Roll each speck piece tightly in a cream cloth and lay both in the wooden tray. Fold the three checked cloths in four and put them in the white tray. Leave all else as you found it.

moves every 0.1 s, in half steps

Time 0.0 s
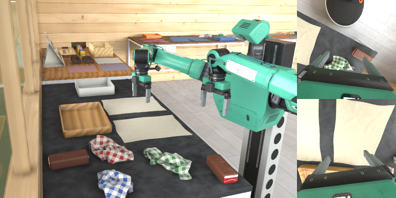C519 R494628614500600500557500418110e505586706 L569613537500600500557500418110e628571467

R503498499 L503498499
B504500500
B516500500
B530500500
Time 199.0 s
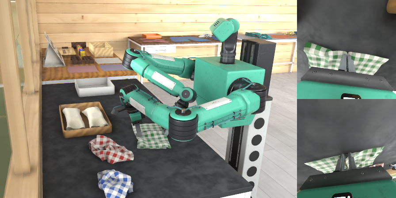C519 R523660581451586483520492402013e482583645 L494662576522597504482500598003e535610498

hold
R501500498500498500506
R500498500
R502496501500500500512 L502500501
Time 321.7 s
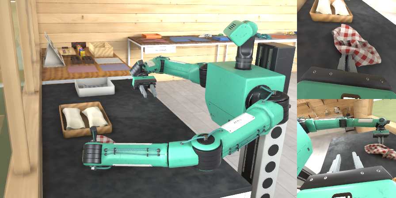C519 R505614589530534411405500468038e522608723 L458661519499555583600500501009e551620467

hold
L503498499500500500505
hold
L503498499499500502495
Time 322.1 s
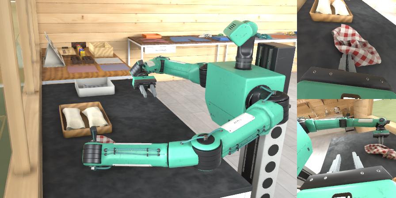C519 R505614589530534411405500468038e522608723 L458661519499555583600500501005e551620468

hold
hold
hold
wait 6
L504488497498500499500
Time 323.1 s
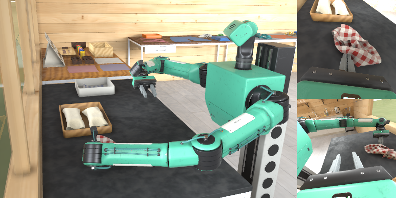C519 R505614589530534411405500468038e522608723 L458661519499556583600500501002e551620467

L506474494496500500500
L511452488493502505500
L516432484488504509500e513454477
L518418480486506513500e514442476
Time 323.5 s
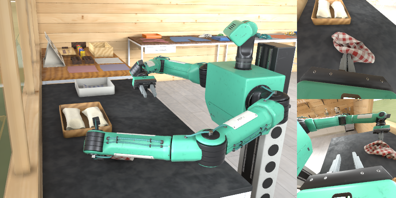C519 R505614589530534411405500468038e522608723 L459650516498561579600504499002e553615464

L520414484485508515500e512442479
L522414489486512517500e511450483
L524412495486518522500e511452488
L524416497488522525500e510454490
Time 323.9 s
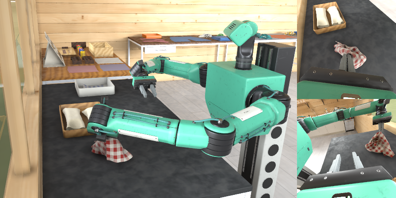C519 R505614589530534411405500468038e522608724 L463632514497569572598517488002e557603459

L528422499489524528500
L528428499489524528500
L529436502490526526500
L528438504490528526500
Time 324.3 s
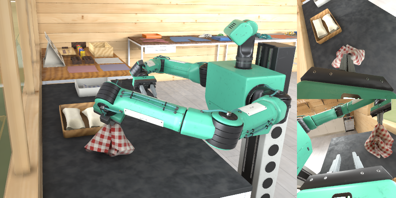C519 R505614589530534411405500468038e523607724 L468618514495574568589534469002e560595456

L528442504492528527500
L528444504492528527500
L530446503493528526500e512474495
L530446503493528526500
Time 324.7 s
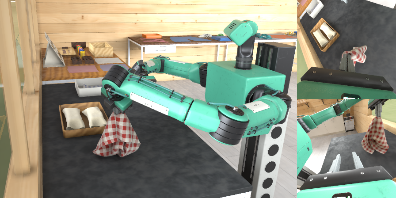C519 R505614589530534411405500468038e523608724 L474607515494577564573547450002e563590454

L530446503493528526500
L530448503492528527500
L532450504492528527500
L535450503493528526500
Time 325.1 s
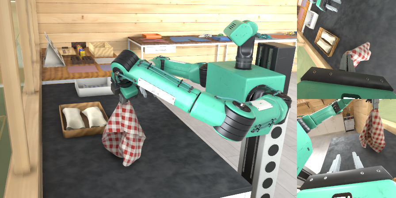C519 R505614589530534411405500468038e522608723 L480596516492579561551556435002e566586453

L535452503494530524500
L535454503493530526500
L534456505494528524500e515482494
L524472502496518516500e508484498
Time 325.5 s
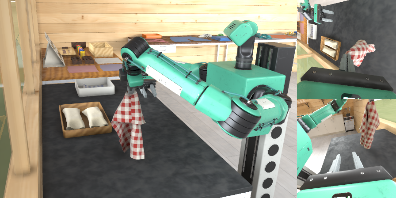C519 R505614589530534411405500468038e522608723 L486587517490580559527559424002e569583451

R503498499 Le503498499
hold
hold
hold
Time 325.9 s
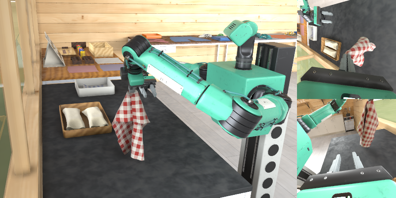C519 R505614588530534411405500468038e522608723 L486587517490580559526559424002e569582451

hold
L517480503496512511500
L530464503493524521500
L538456505493528526500
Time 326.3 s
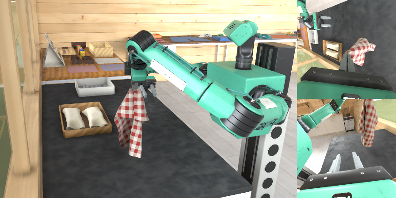C519 R505614588530534411405500468038e522608723 L490583517488581558512559420002e571581450

L538460505494530524500
L538462505494530524500
L537464504492530523500
L537464504493530526500
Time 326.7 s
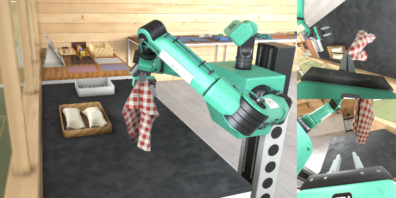C519 R505614588530534411405500468038e522608723 L497575518487582556484554417002e573580449

L538466505493532526500
L539468504494532524500e512490495
L537470504493530521500
L535472503495530522500
